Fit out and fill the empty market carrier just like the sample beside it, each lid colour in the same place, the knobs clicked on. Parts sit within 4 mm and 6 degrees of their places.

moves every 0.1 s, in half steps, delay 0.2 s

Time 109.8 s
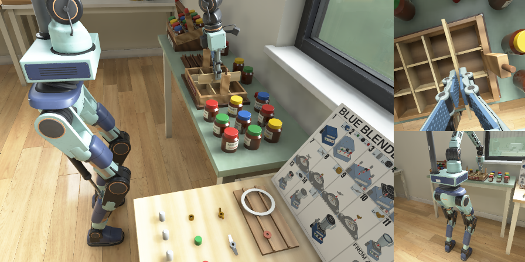C537 R526625505517599504528499404004e452495514

R500500500
hold
R500506500
R502516502
R502522502
R502522500
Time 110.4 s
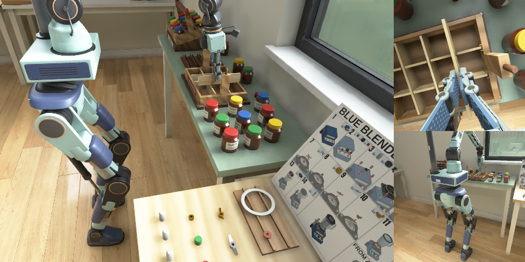C537 R526626505517599504528499404004e453496514

R500522500
R500524500
R500528500
R500530500
R500530500
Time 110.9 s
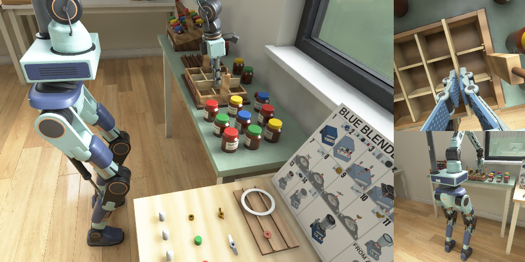C537 R526633505517598504528499404004e456499514

R500524500
R500518500
hold
hold
R500502500498502500540
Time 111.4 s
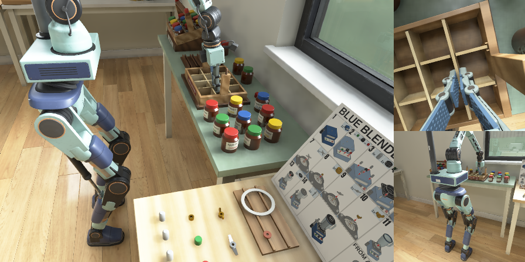C537 R526638505517599504528499404004e459502513

R500502500498502500540
R500500502500500500540
R500498500500500498540
R500500500500500500529
hold
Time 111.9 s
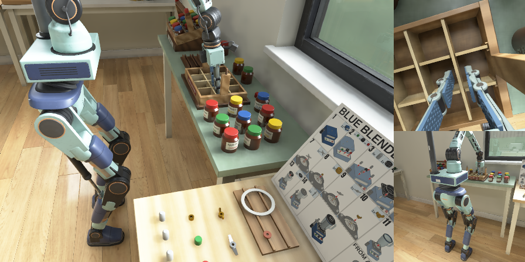C537 R526639505517599504527499404038e459502514

hold
hold
R500496500
R500482500
R498466500
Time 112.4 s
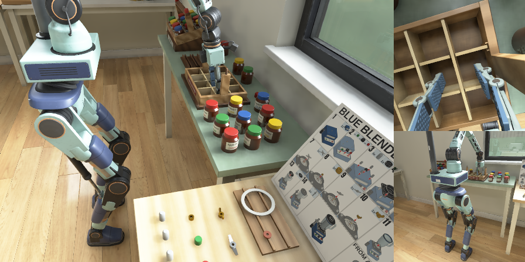C537 R526638505517599503527499404060e459502514

R487444495e466468505
R471432489500500504500
R445434473499500506500
R431448451497500510500
R449466429497500512500
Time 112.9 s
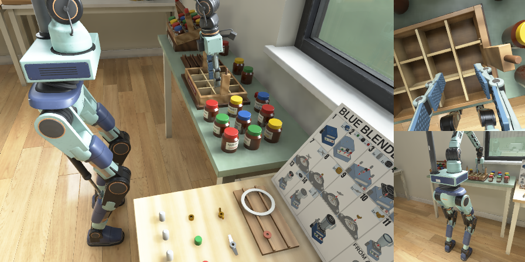C537 R518622501514599503527499404060e449492513

R481480407497500512500
R513492390495500513500
R529498389495500513500e553534468
R532500396497500512500e553538468
R526500415499500508500e541532470
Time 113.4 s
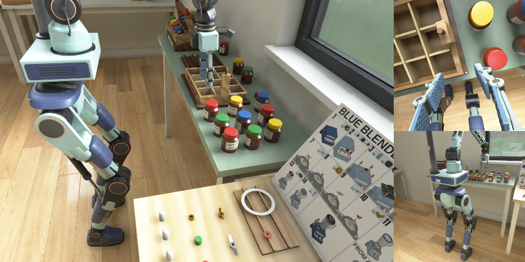C537 R517618475503600500527499404060e452492504

R516500438
R508500465498500500500
R505500485
hold
R500500500
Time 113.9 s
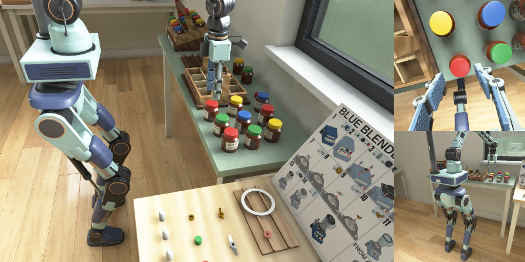C537 R520618463500600500527500404060e458497499

hold
R500502500
R502514502
R500526502
R500538500
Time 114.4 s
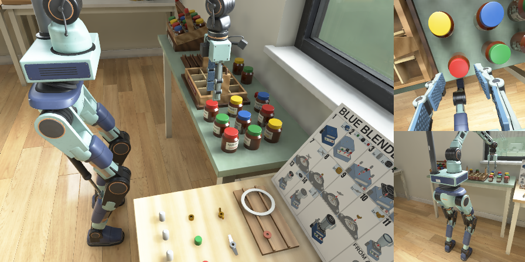C537 R521620463501600499527499404060e459497499

R500546500
R500540500
R500528500
R500512500
hold
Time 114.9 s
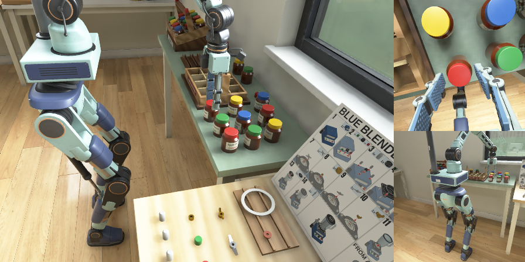C537 R521629463500600499527499404060e463502498

hold
R500500500500500500470
hold
hold
hold
hold
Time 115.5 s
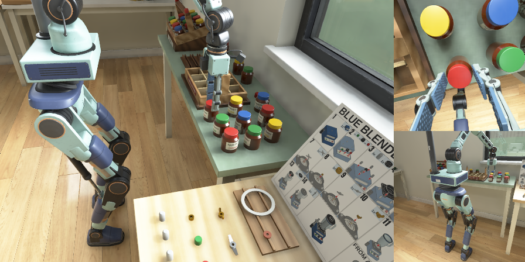C537 R521630463500600499527499404043e463502498

hold
R500496500
R500484500
R500466502500504500500
R497436512502520500500
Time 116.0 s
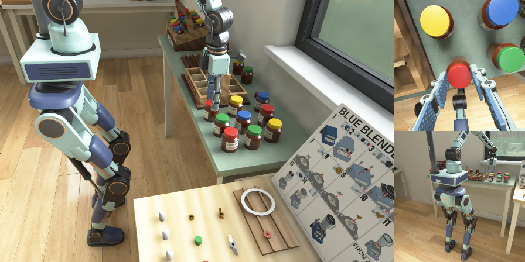C537 R521629463500600499527499404043e463501498

R495416527502538500500
R491418547500548502500
R489434565500554502500e458474559
R485456574500556502500
R484470578500558502500
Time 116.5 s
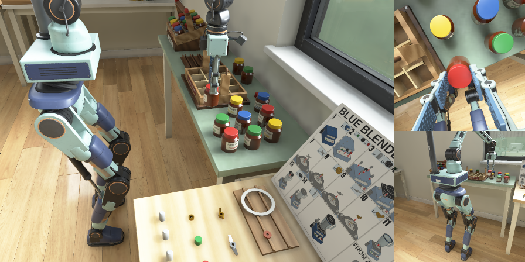C537 R519611471500600500498500400043e452493507

R484478582500558502500
R492486581500556500500
R517492573500554500500
R543496562502552502500
R563506542502544502500
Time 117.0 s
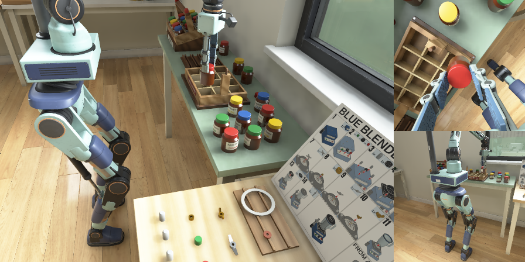C537 R516605492501600499448500415043e445492520

R567512521500536500500
R549516509500524498500
R524516504500512498500
R508510501
R504502500502502498500
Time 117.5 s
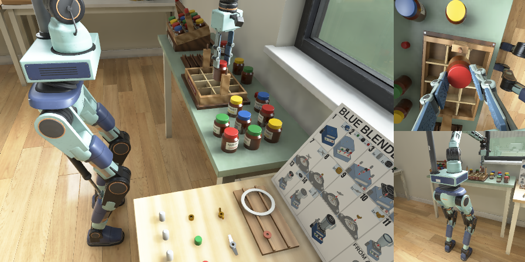C537 R530608500499600499423499437043e454502525

hold
hold
R501514492498500500500e507512507
R502532484
R503542488498500500500
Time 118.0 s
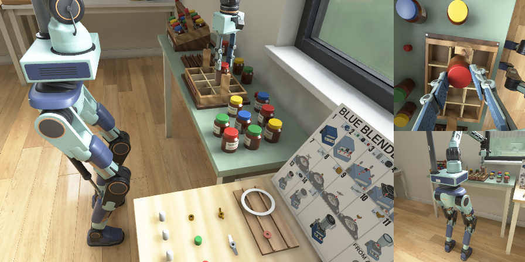C537 R531609500500600500422500438043e455503525

R501540492
R500534498
R500528500
R500530500
R498538500
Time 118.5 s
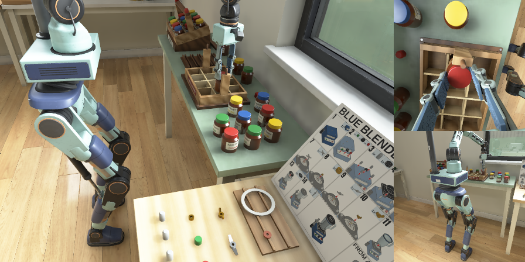C537 R531619498500600499422499438043e459508525

R498536500
R500526500
R500512500
hold
hold
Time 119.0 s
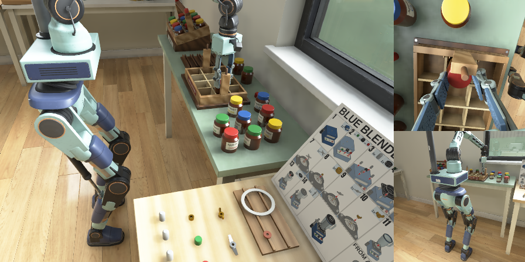C537 R531628498500600499422499438043e461511525

R500500500500500500517
hold
hold
hold
R500498502
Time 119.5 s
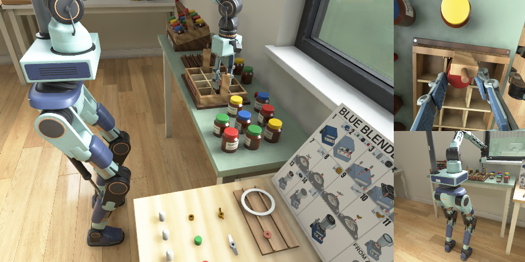C537 R531628498500600499422499438060e461511525

R500484502
R500462498500498500500
R495430490500488500500
R490404481500476500500e466450485
R488398461500468500500e469448473
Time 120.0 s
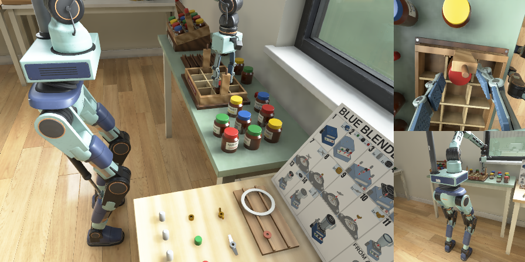C537 R531619497500600499424499435060e458507524

R494410442500462502500e480458460
R523440429500460502500
R550468422500460502500
R563514429500460502500
R556550440500464502500
